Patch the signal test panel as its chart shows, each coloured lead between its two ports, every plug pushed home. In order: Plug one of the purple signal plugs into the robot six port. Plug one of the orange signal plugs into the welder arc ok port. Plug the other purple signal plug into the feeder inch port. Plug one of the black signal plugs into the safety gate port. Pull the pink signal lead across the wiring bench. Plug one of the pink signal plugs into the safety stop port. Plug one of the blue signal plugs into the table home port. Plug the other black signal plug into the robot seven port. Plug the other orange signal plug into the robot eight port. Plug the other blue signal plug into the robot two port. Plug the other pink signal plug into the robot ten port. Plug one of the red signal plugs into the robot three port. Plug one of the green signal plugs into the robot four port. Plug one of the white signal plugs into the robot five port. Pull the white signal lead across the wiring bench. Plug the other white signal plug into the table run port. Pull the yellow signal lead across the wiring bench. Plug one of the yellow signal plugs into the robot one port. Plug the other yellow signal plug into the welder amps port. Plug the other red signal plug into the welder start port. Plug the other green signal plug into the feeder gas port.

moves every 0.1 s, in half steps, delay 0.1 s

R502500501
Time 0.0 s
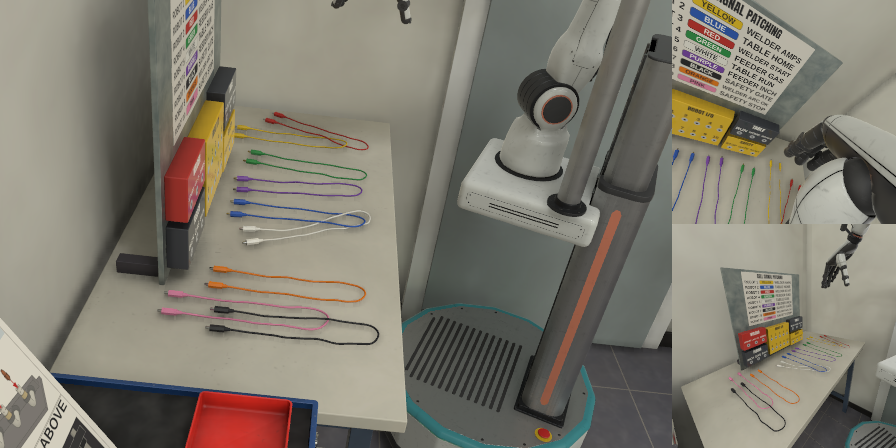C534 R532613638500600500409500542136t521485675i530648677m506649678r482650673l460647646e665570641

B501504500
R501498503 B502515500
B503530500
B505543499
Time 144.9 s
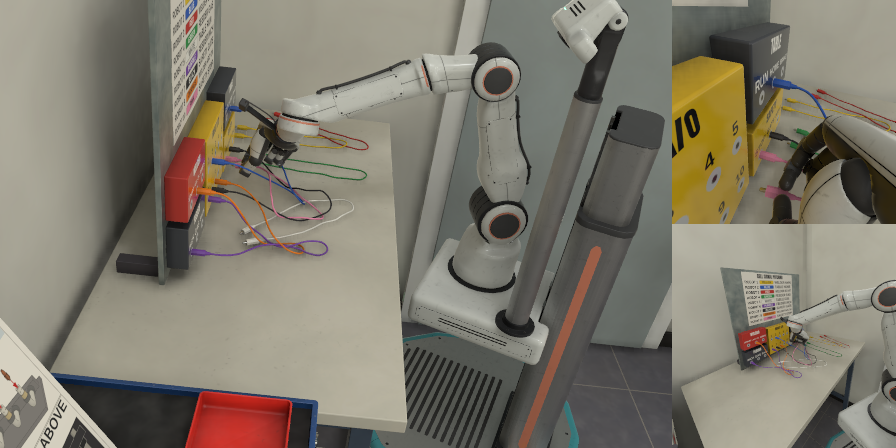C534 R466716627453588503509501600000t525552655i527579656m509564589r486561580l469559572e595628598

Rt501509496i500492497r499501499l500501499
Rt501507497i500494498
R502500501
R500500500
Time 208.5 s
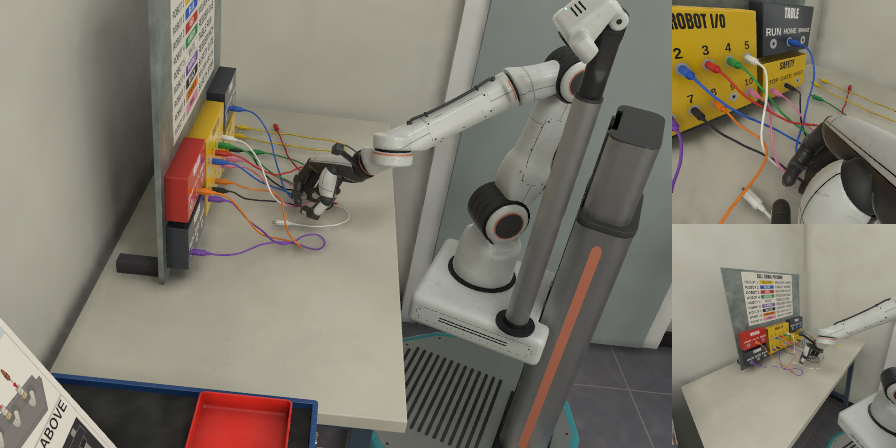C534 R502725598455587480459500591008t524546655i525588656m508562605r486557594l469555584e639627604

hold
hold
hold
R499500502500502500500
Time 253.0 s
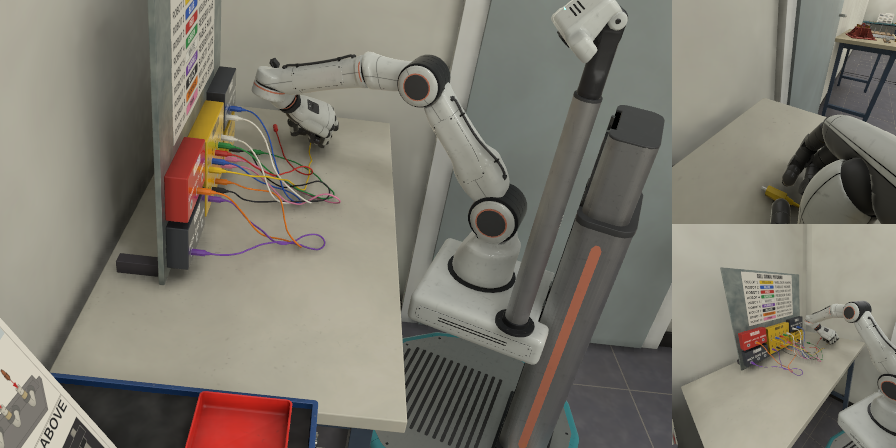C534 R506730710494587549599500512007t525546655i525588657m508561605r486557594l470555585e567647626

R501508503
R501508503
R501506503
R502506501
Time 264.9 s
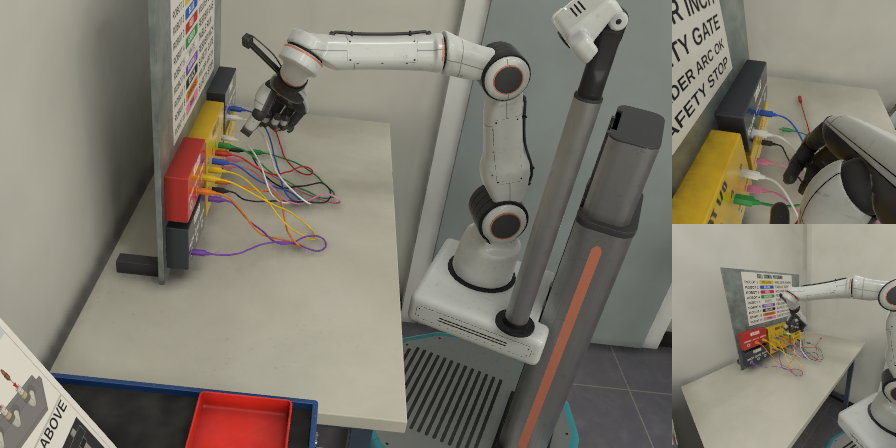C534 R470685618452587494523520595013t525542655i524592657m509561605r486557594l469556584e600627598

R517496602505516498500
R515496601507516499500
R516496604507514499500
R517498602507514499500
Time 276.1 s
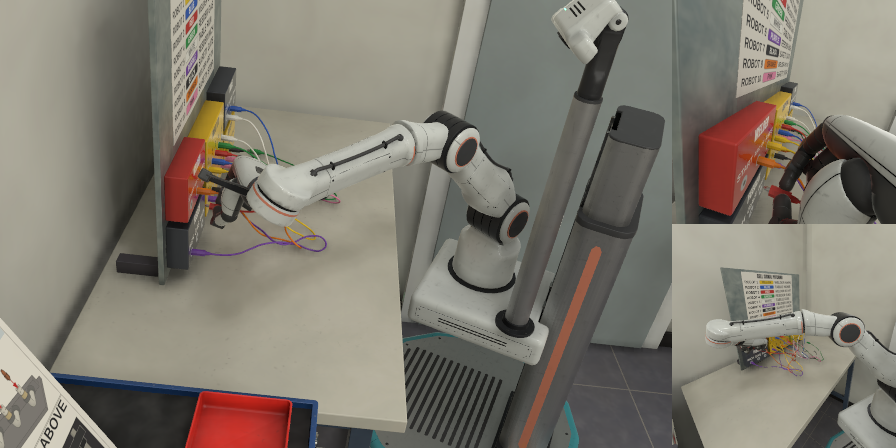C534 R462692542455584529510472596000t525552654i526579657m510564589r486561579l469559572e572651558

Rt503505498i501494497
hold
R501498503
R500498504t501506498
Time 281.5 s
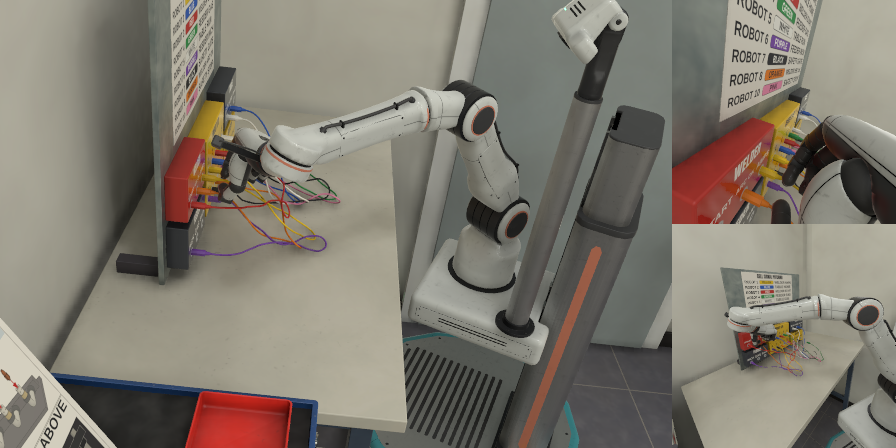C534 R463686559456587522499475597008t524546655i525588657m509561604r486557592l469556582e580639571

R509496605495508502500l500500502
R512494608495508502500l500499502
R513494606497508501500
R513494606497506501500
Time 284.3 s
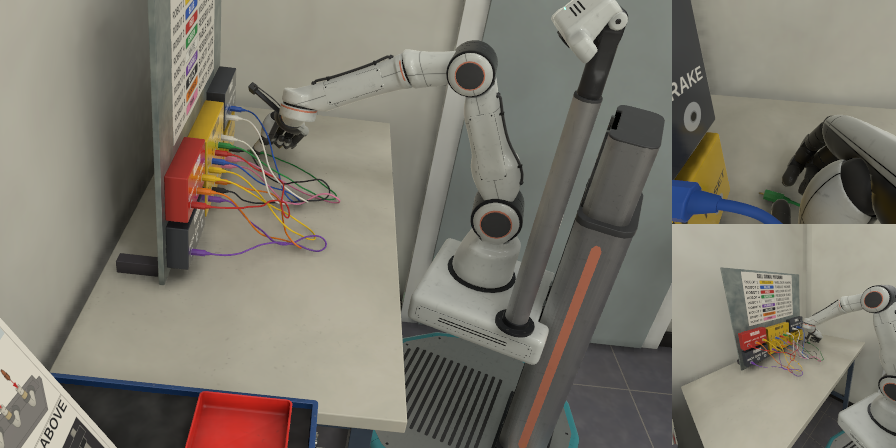C534 R472725677452587515529499596008t524546655i525588657m509561605r486557594l469555585e588631608

hold
hold
R503498499
hold
R501498498
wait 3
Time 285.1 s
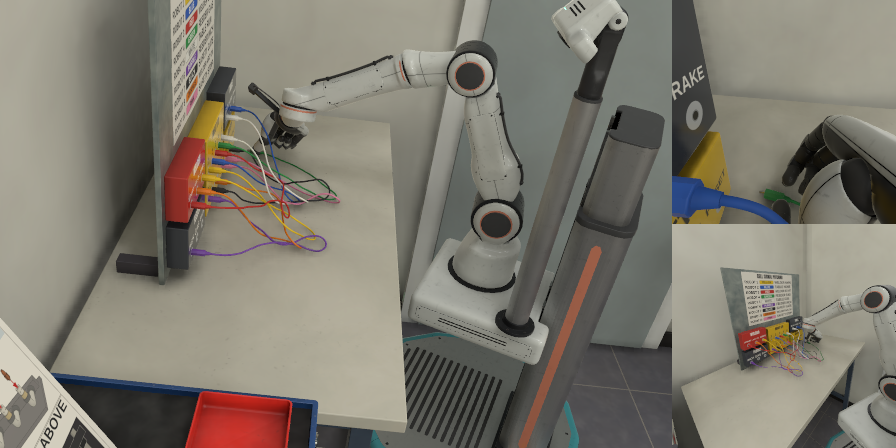C534 R471725676452587515529499596008t524546655i525588657m509561605r486557594l469555585e588631608

R504500502
R503504504
R501506507498498499500
R501506507
R501506507499498502500
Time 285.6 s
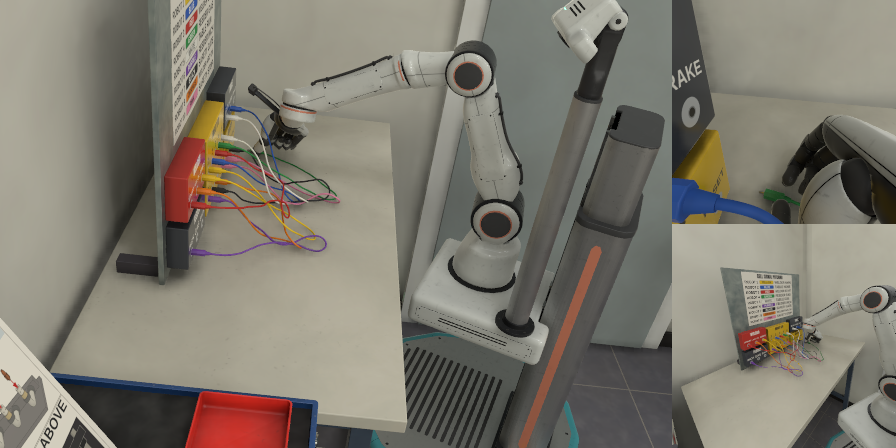C534 R471727677453587514528499596008t524546655i525588657m509561605r486557594l469555585e587631609

R502506505
R502506505500498500500
R501506507
R501508507
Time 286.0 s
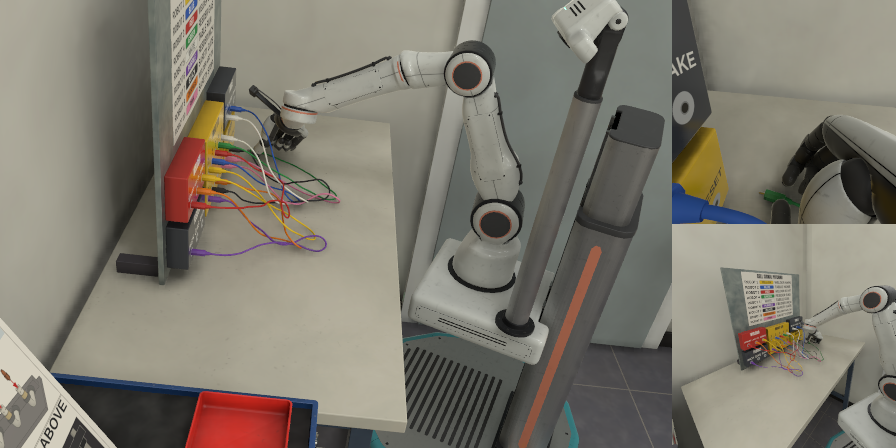C534 R471728679452587513527500596008t524546655i525588657m509561605r486557594l469555585e587632609

R501506507
R502506505499498502500
R502506505
R502508505500500500500
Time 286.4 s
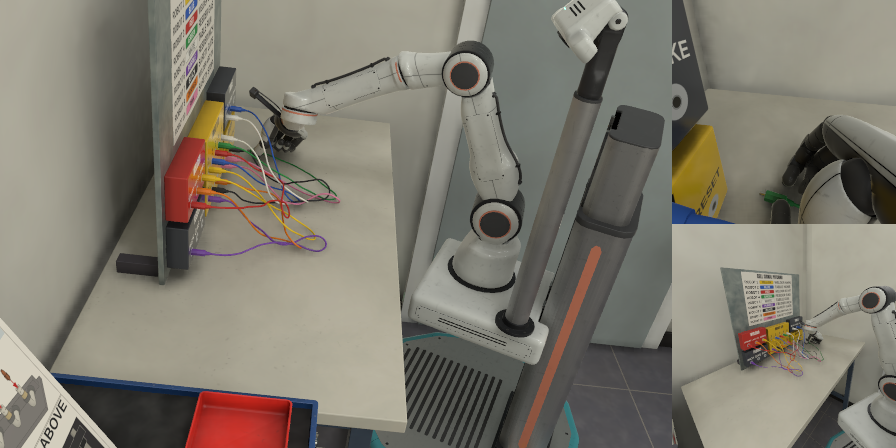C534 R471730680452587513526500597008t524546655i525588657m509561605r486557594l469555585e586632610

R502508505
R502506505
R503504504
R502504501
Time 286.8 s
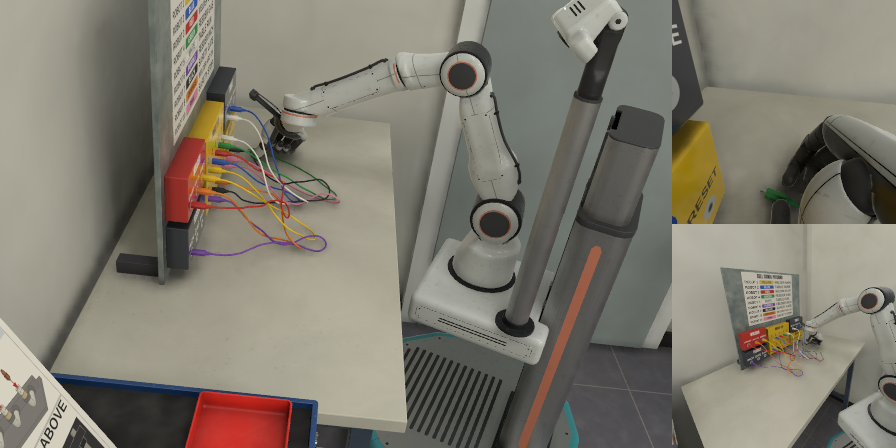C534 R471732681452587513526500597008t524546655i525588657m509561605r486557594l469555585e585633611

R502504501
R502504501
R502498501
hold
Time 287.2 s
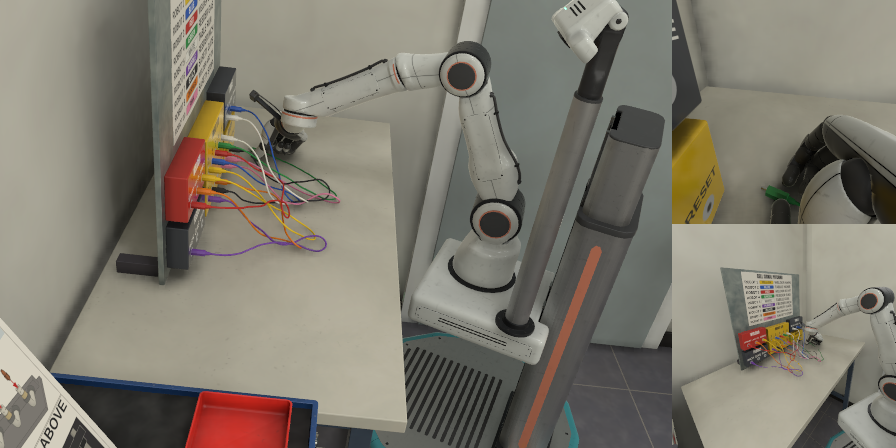C534 R471733681452587513526500597007t524546655i525588657m509561605r486557594l469555585e585633611

Ri500499500
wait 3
Rt500501500i500498500
R501500498t500505500i501495500
R501502498i501495500
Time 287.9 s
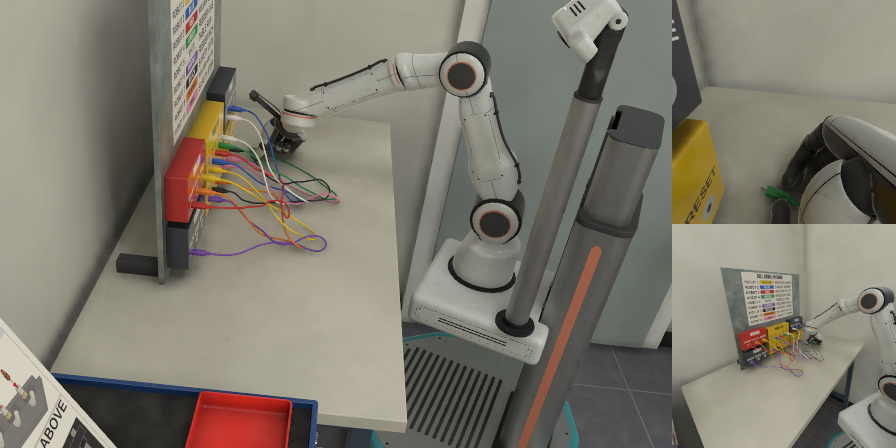C534 R471733681452587513526500597006t524546655i525587657m509561605r486557594l469555585e585633611

R502502501t500504500i501495500
Rt499503500i500495500
Rt500500499i500498499r500500499
Rt500506497i501493496m500500497r500501496l501501497
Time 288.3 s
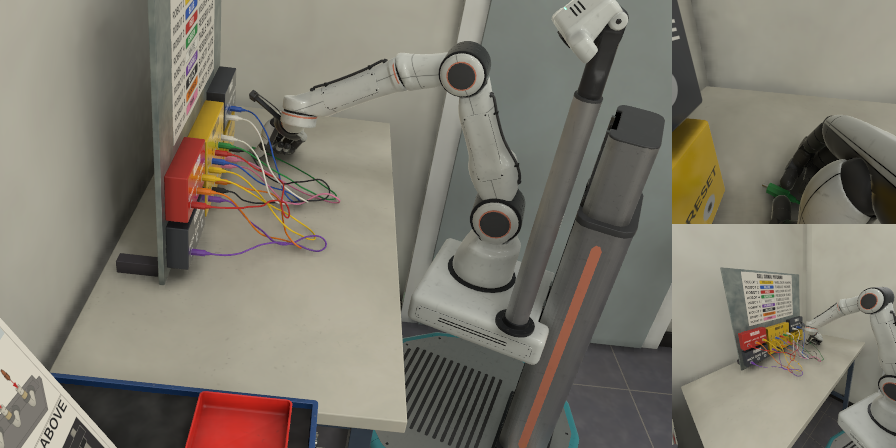C534 R471733681452587513526500597000t525550655i526581657m509561605r486557594l469555585e585633611

R503500499t501511494i502489493m500500495r500500496l501501496
R505484498t501513494i502488493r500500496l501501496
R508466497t501512495i502489494m500500495r500500496l501501496
R512442493t501507498i501493497m500500496r500500496
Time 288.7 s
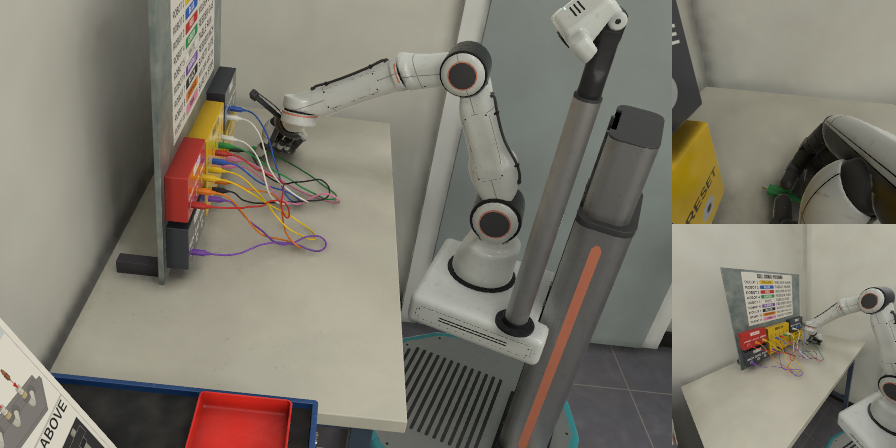C534 R471731681452587513526500596000t524552653i526580655m509562600r486557589l470556580e585633611

R514430485498498499500t501504499i501495499m500500496r500501496l500501497
R512414475496498500500t502505498i501494498m500500496r500501496l500501497
R509404469496498500500t502507497i502492496m500500496r499501496l500501497
R509400464496496500500t502509496i502490495m500500496r499501496l500501497
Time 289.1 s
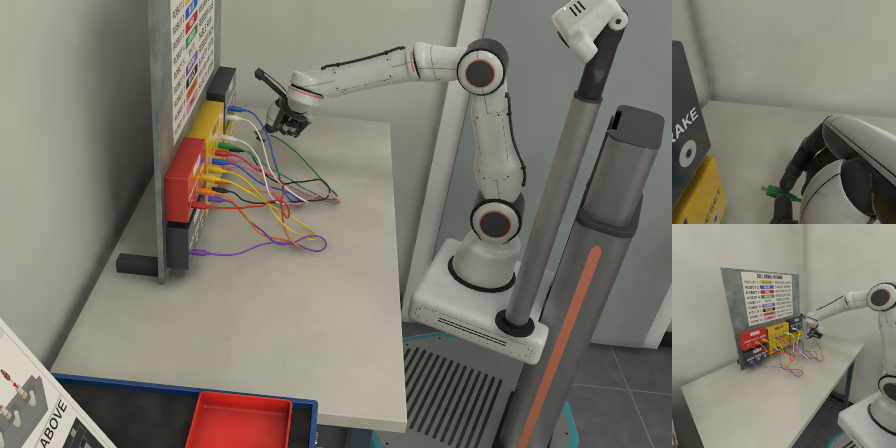C534 R474715677452587511525502597000t524552654i526580657m509562594r486558584l470558576e593629608

R511406459494496499500t502510495i502489494m500501497l500501497
R512408448494496499500t502512495i502488494m500501497r500502498
R514420435496496500500t502513494i502487493m500502498r500502498
R517436424496496500500
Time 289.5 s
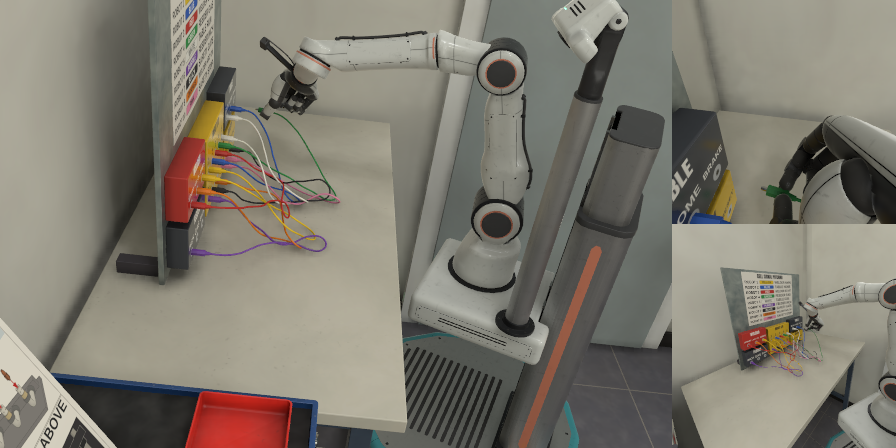C534 R476695666451587507523505597000t524552654i527579656m509563590r486560580l469559573e602627604

R520450414494496499500t502515494i502486493r499501499
R521466408494498499500
R522476404494498499500
R522488400494496499500
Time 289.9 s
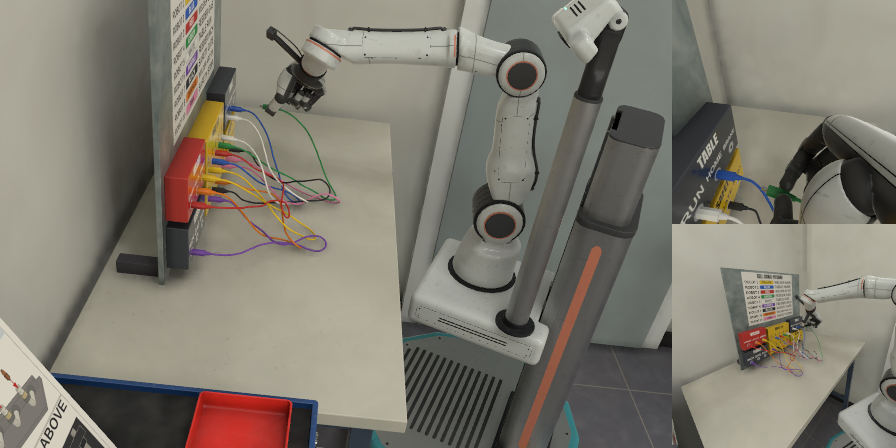C534 R480685647451587504522508597000t524552654i526579657m509564589r485560580l469559572e610625600

R523494398494496499500
R523498398494496499500
R524500396494496499500
R523500398494496499500
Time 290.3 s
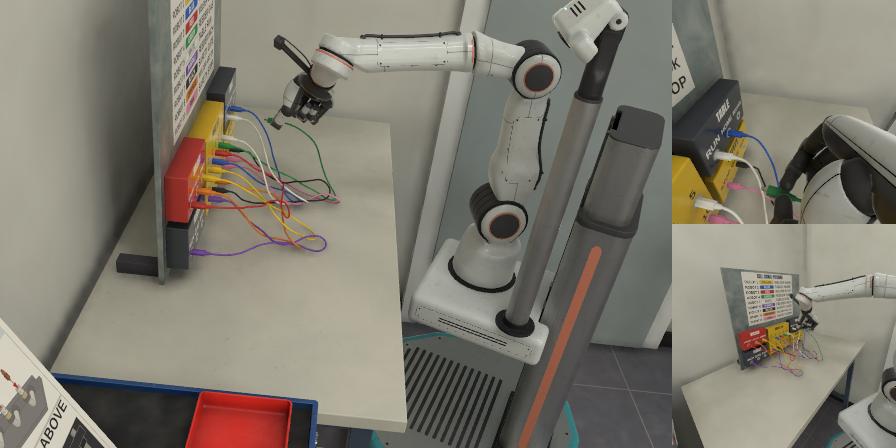C534 R485683624451587500520511597000t524552654i526579657m509564589r485560580l469559572e617625599

R523500398494496499500
R523500398494496499500
R522500400495496497500
R522502400495496497500
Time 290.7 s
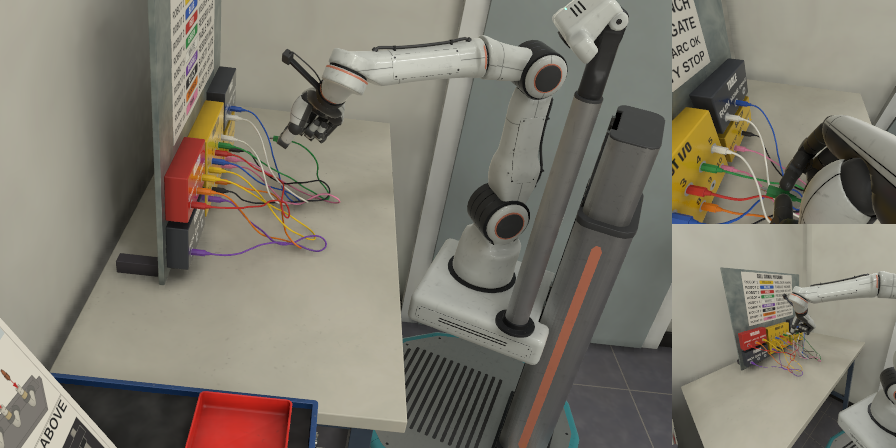C534 R490684601450587497518514597000t524552654i526579657m509564589r485560580l469559572e619625599

R522504400494496499500
R522512400491496500500
R521520401492496498500
R522530406492494498500
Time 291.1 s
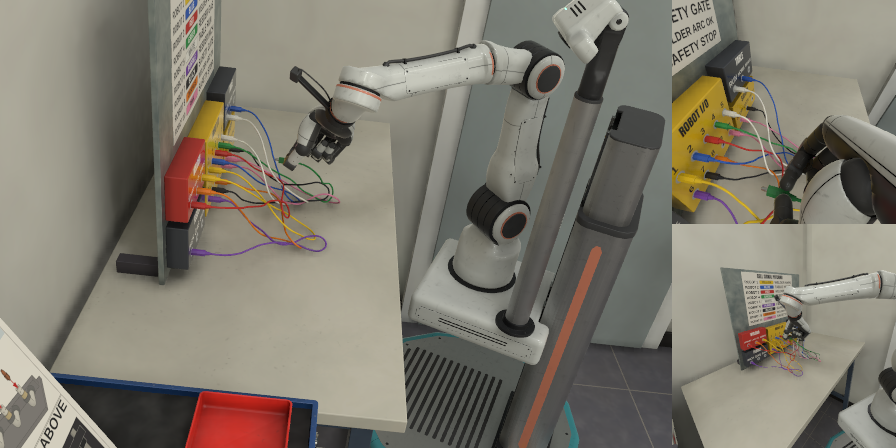C534 R494685579451587493516517597000t524552654i526579657m509564589r485560580l469559572e617625598

R520544409491494500500
R518562422489494499500
R516574436489494499500
R506584447489494499500
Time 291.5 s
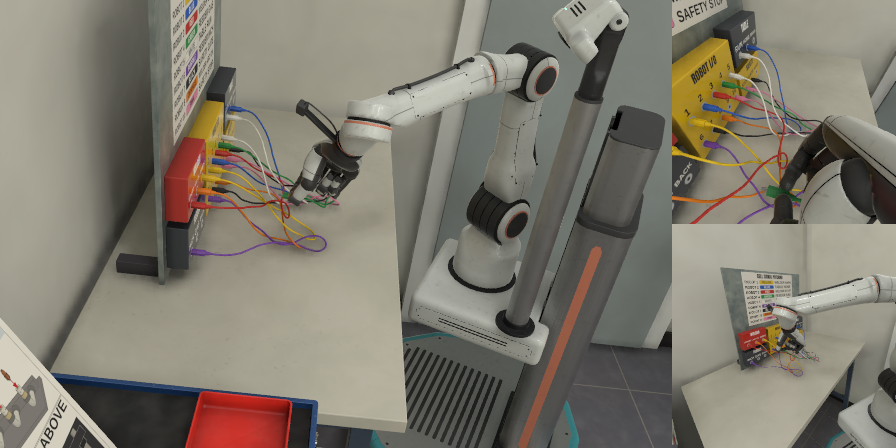C534 R498697560451586487513522597000t524552654i526579657m509564589r485560580l469559572e613625595

R490586457491494500500
R460572474492494498500t504514493i503486492
R428554487
R408534502496498500500
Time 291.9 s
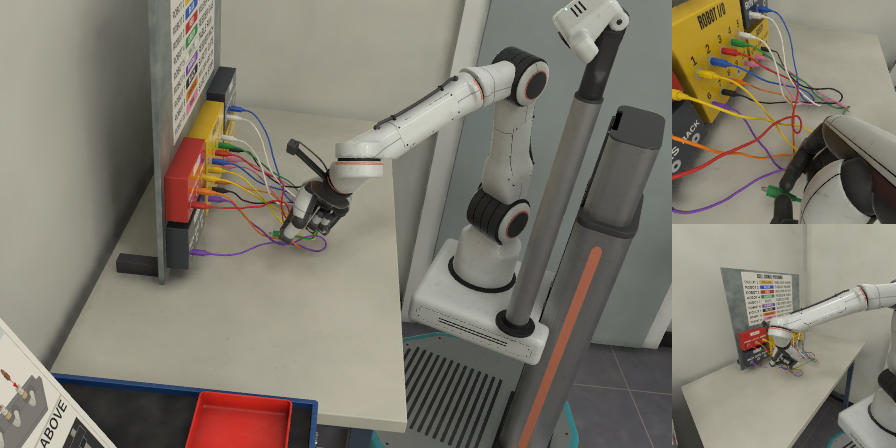C534 R492713551452586481510526596000t524552654i526579657m509564589r485560580l469559572e607626590

R400524509
R405516512
R417514511t502515493i503485492
R433510510
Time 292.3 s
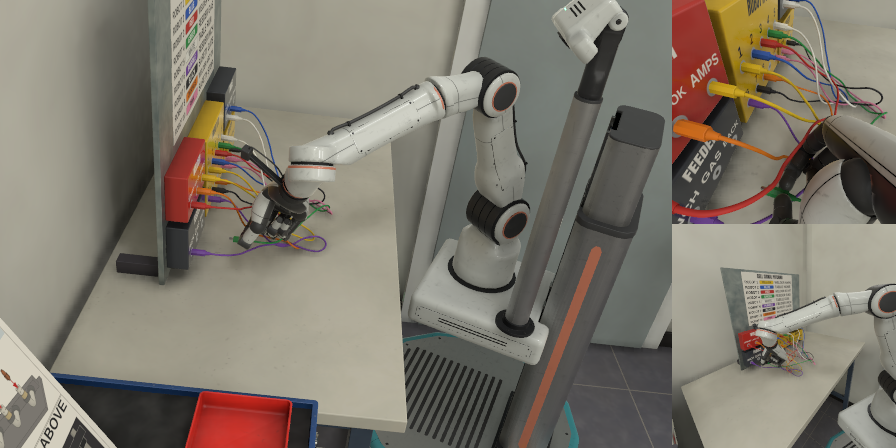C534 R471719553453586480510528596000t525552654i527579657m509564589r485560580l469559572e592631583

R453506506
R476502504
hold
R501498503
